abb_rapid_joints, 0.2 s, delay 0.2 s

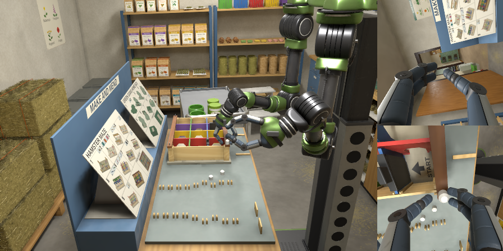R joints -29 -5 115 -18 -80 -151, 429 -60 1000, -8 -1 -100, -100 4 8, 29, tips 0 -24 145, 12 22 147, -12 23 147. L joints 60 8 130 40 -98 -57, 478 510 1322, 99 -16 0, 5 33 -94, 12, tips 0 15 145, 12 -14 147, -12 -14 147. Torso joints 781. Base. Camera 581 1334 1710, 2 -91 -40, -100 -1 -4
T_ROB_R: MoveAbsJ [-29.0,-5.3,115.4,-18.0,-79.5,-150.7], vmax, fine, tool0;
T_ROB_R: g_MoveTo 29.2;
T_ROB_R: Set_thumb [0.0,-23.6,145.4];
T_ROB_R: Set_index [11.5,22.1,146.9];
T_ROB_R: Set_middle [-11.5,23.3,146.8];
T_ROB_L: MoveAbsJ [60.1,8.4,130.4,40.2,-98.5,-57.2], vmax, fine, tool0;
T_ROB_L: g_MoveTo 12.0;
T_ROB_L: Set_thumb [0.0,14.9,145.1];
T_ROB_L: Set_index [11.5,-14.0,146.6];
T_ROB_L: Set_middle [-11.5,-14.4,146.5];
Set_torso [781.0];
Set_base [0.0,0.0,0.0];

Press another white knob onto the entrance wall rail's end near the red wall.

T_ROB_R: MoveAbsJ [-29.1,-5.1,116.5,-17.8,-80.9,-151.0], vmax, fine, tool0;
T_ROB_R: g_MoveTo 28.7;
T_ROB_R: Set_thumb [0.0,-23.3,144.7];
T_ROB_R: Set_index [11.5,22.5,147.1];
T_ROB_R: Set_middle [-11.5,22.4,147.0];
T_ROB_L: g_MoveTo 12.1;
T_ROB_L: Set_thumb [0.0,14.3,145.2];
T_ROB_L: Set_index [11.5,-13.6,146.7];
T_ROB_L: Set_middle [-11.5,-14.5,146.5];
Set_base [0.0,-0.1,0.0];
